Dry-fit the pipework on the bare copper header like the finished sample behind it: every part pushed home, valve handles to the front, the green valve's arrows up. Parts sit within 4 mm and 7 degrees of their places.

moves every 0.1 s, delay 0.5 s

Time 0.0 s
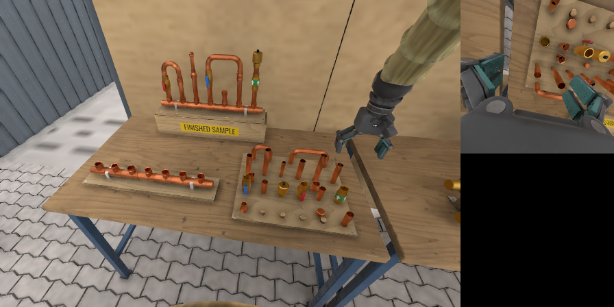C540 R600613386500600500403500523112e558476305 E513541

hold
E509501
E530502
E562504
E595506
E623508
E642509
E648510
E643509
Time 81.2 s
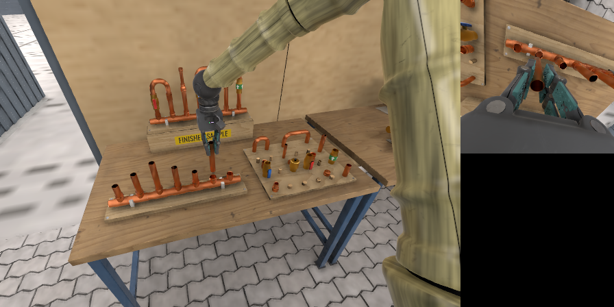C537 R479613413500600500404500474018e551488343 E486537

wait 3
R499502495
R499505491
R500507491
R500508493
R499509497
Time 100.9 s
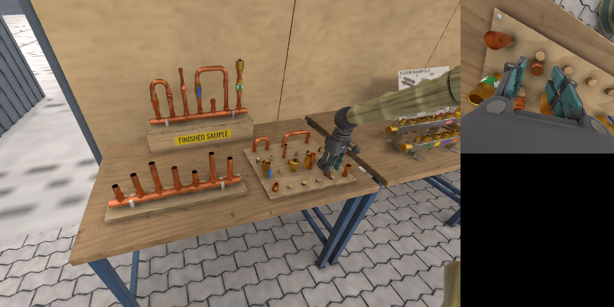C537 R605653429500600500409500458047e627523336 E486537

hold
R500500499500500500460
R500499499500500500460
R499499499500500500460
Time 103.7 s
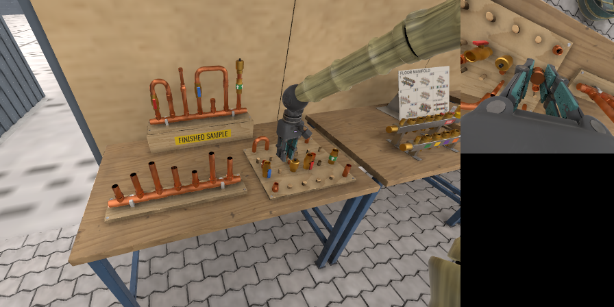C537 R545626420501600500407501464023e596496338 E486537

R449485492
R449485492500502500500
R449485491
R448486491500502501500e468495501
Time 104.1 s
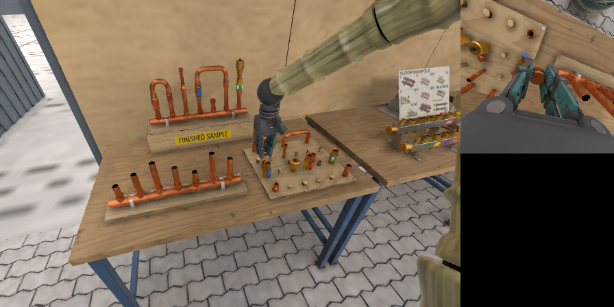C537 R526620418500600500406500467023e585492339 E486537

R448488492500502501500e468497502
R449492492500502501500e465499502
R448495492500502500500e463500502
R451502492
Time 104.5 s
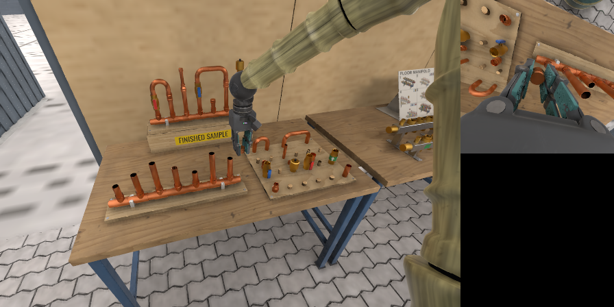C537 R504614414501600500405501469023e570488340 E486537

R459512493500501500500
R469524495500501501500
R479534497
R487535498
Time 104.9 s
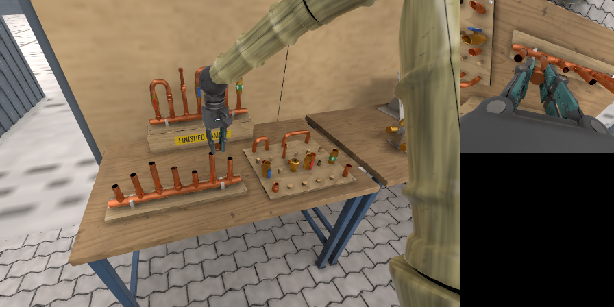C537 R478609411501600500404501473023e551485340 E486537

R493526499
R497514499e497508507
R499505499
hold
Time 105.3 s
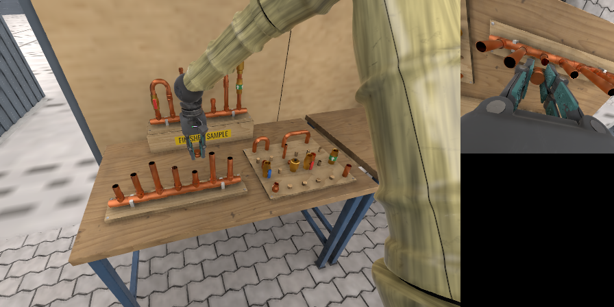C537 R465616409501600500404501474023e540488343 E486537

hold
hold
hold
hold
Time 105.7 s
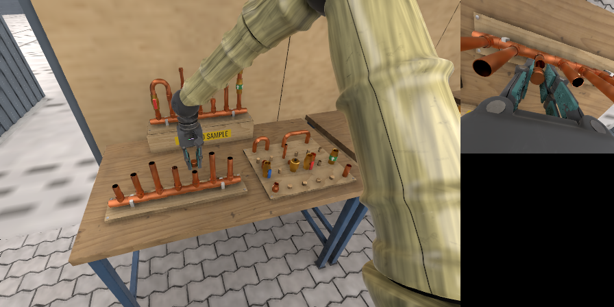C537 R462626408500600500404500474023e534493347 E486537

R501500500
hold
hold
hold
R500502496
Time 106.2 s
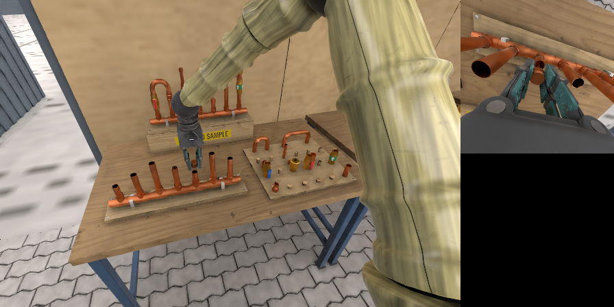C537 R462626408500600500404500474023e534493347 E486537

R500505493
R500508493
R499509495
R499509497
R500509499
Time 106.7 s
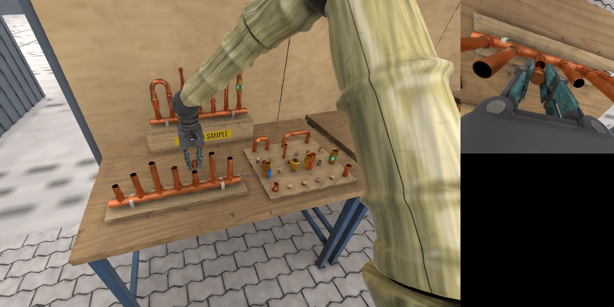C537 R462626408500600500404500474023e534493347 E486537

R500509500
R500511500
R500511500
R500510500
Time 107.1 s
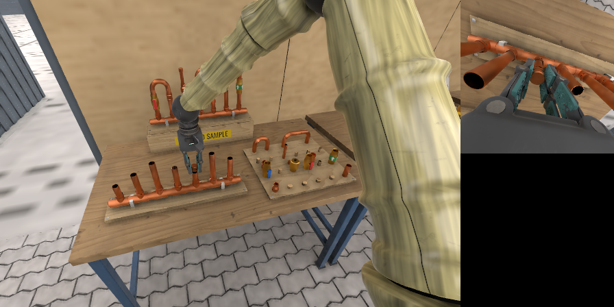C537 R462629406500600500404500474023e533493347 E486537

R500506499
R500503499
hold
hold
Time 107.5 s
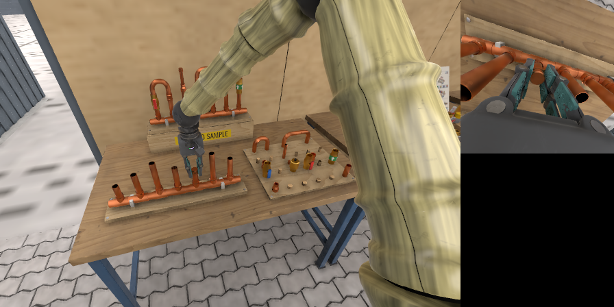C537 R462633405500600500404500474023e532495348 E486537

R500500500
hold
hold
hold
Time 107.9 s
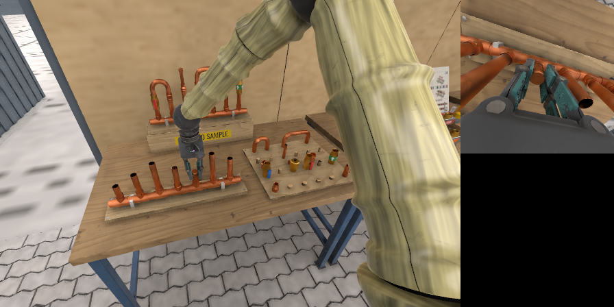C537 R462636406500600500404500474023e531496349 E486537

R500500500500500500519
hold
hold
hold
hold
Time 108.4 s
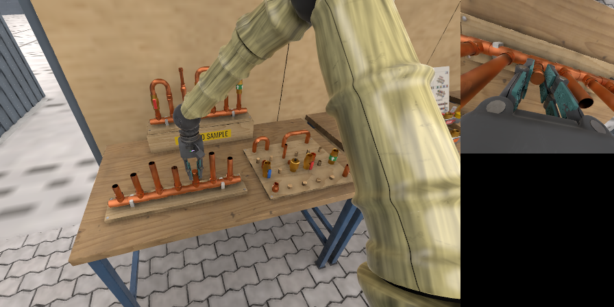C537 R462635405500600500404500474023e531496349 E486537

R499496500
R500491499
R500481499
R501472500
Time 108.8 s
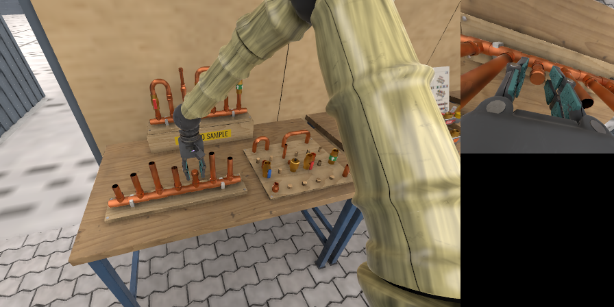C537 R462636406500600500404500474042e531496349 E486537

R503461501
R506453501500500500510e520481485
R514457504
R524470508
R537485512
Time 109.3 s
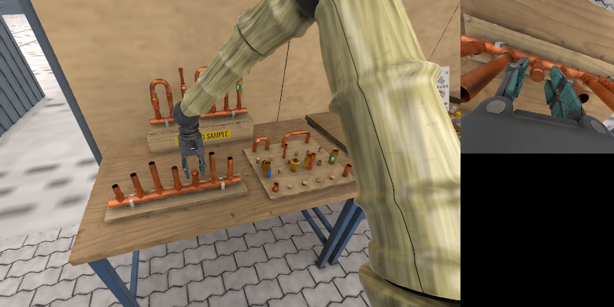C537 R462632405500600500404500474042e532494347 E486537

R547495515
R553502516e539503502
R554504516e540506503
R553507516
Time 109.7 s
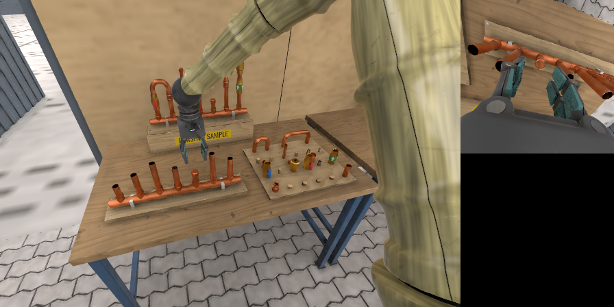C537 R465614406500600501404500474052e540487341 E486537

R551510516
R551512516
R552514516e533511503
R552514516e534513503
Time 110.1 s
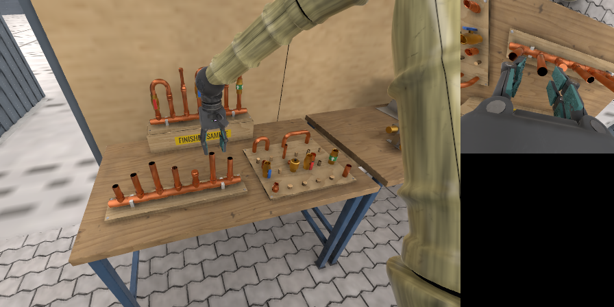C537 R484610412500600500404500474052e554485340 E486537

R552514516e531513503
R551513515e529513502
R550514515e529514501
R551514515e528515501
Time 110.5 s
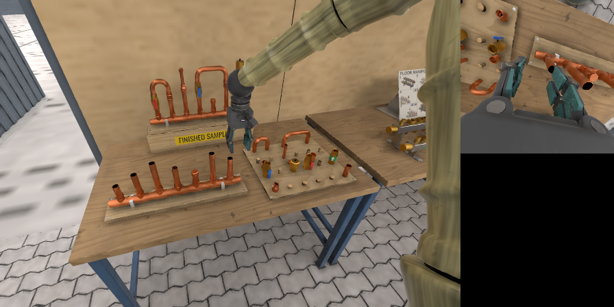C537 R507614419500600500404500474052e569488341 E486537

R552514516e528516501
R551514516e527517501
R551514516e526517501
R551514515e525518501
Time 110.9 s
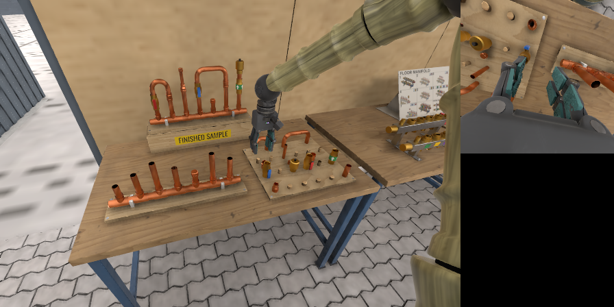C537 R530621425500600500404500474052e584494342 E486537

R551513515e524519501
R549514515e522519501
R545515514e519519502
R534514511
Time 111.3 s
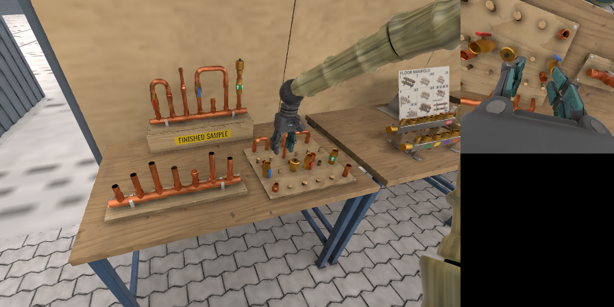C537 R552627432500600500404500474052e596502342 E486537

R521512506
R510507503
hold
hold
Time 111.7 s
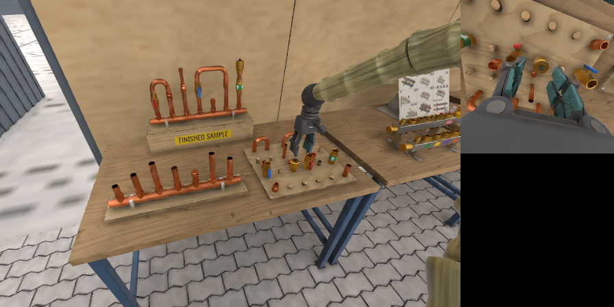C537 R575633439500600500404500474052e607510343 E486537

hold
hold
hold
R498499499
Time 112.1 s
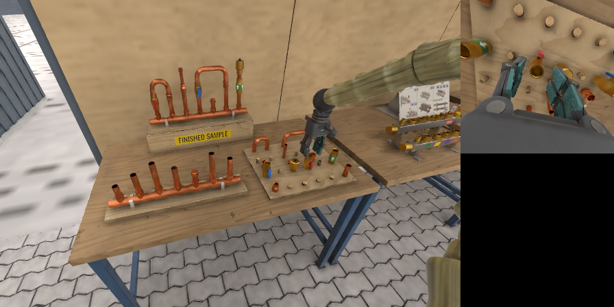C537 R586639442500600500404500474052e611516343 E486537

hold
hold
hold
R500507500
R500516500
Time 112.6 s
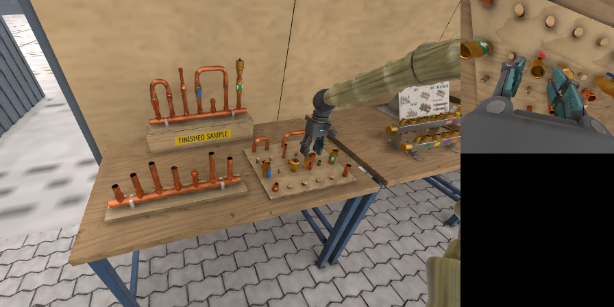C537 R586639442500600500404500474052e611515344 E486537

R500522500
R499521500
R499516500
R499510500
